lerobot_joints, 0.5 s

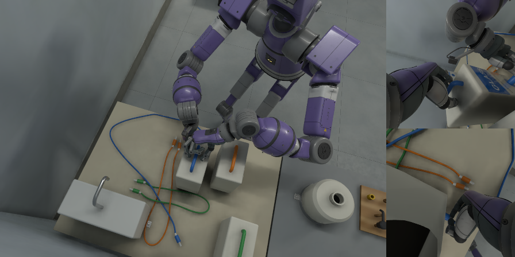R joints 73 13 -44 87 51 -99 119, 506 36 823, -22 76 -61, 26 -56 -79, 0, tips 17 38 106, 19 54 108, 7 44 64, -10 43 57. L joints 88 37 -50 111 45 -68 -13, 601 78 997, 55 16 -82, -45 88 -12, 31, tips 14 -24 125, 25 -70 125, 6 -70 125, -10 -40 66. Torso joints 392. Base. Camera 839 227 1840, -33 -25 -91, -69 72 5
{"right_j1.pos": 72.7, "right_j2.pos": 13.0, "right_j3.pos": -44.3, "right_j4.pos": 87.4, "right_j5.pos": 51.2, "right_j6.pos": -99.4, "right_j7.pos": 118.6, "right_grip.pos": 0, "right_thumb_x.pos": 17.1, "right_thumb_y.pos": 37.5, "right_thumb_z.pos": 106.0, "right_index_x.pos": 18.9, "right_index_y.pos": 53.6, "right_index_z.pos": 107.7, "right_middle_x.pos": 6.8, "right_middle_y.pos": 44.4, "right_middle_z.pos": 64.4, "right_ring_x.pos": -10.2, "right_ring_y.pos": 42.8, "right_ring_z.pos": 56.6, "left_j1.pos": 88.2, "left_j2.pos": 36.9, "left_j3.pos": -50.1, "left_j4.pos": 110.7, "left_j5.pos": 45.0, "left_j6.pos": -68.2, "left_j7.pos": -12.9, "left_grip.pos": 33, "left_thumb_x.pos": 13.8, "left_thumb_y.pos": -23.9, "left_thumb_z.pos": 124.6, "left_index_x.pos": 24.7, "left_index_y.pos": -70.3, "left_index_z.pos": 125.4, "left_middle_x.pos": 6.4, "left_middle_y.pos": -70.0, "left_middle_z.pos": 125.3, "left_ring_x.pos": -9.8, "left_ring_y.pos": -40.4, "left_ring_z.pos": 66.2, "t1.pos": 391.7, "forward.pos": 0.0, "left.pos": 0.0, "turn_left.pos": 0.0}

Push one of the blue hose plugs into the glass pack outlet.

{"right_j1.pos": 73.3, "right_j2.pos": 15.1, "right_j3.pos": -42.6, "right_j4.pos": 89.7, "right_j5.pos": 53.1, "right_j6.pos": -101.8, "right_j7.pos": 117.8, "right_grip.pos": 14, "right_thumb_x.pos": 17.4, "right_thumb_y.pos": 27.2, "right_thumb_z.pos": 106.7, "right_index_x.pos": 17.0, "right_index_y.pos": 66.7, "right_index_z.pos": 108.1, "right_middle_x.pos": 5.8, "right_middle_y.pos": 43.2, "right_middle_z.pos": 74.0, "right_ring_x.pos": -10.2, "right_ring_y.pos": 40.4, "right_ring_z.pos": 66.0, "left_j1.pos": 91.0, "left_j2.pos": 36.8, "left_j3.pos": -48.8, "left_j4.pos": 114.6, "left_j5.pos": 46.9, "left_j6.pos": -73.6, "left_j7.pos": -10.0, "left_grip.pos": 33, "left_thumb_x.pos": 23.9, "left_thumb_y.pos": -22.8, "left_thumb_z.pos": 124.5, "left_index_x.pos": 23.8, "left_index_y.pos": -69.4, "left_index_z.pos": 125.2, "left_middle_x.pos": 6.4, "left_middle_y.pos": -70.2, "left_middle_z.pos": 125.4, "left_ring_x.pos": -9.8, "left_ring_y.pos": -40.4, "left_ring_z.pos": 66.3, "t1.pos": 391.8, "forward.pos": 0.3, "left.pos": 0.2, "turn_left.pos": 0.0}
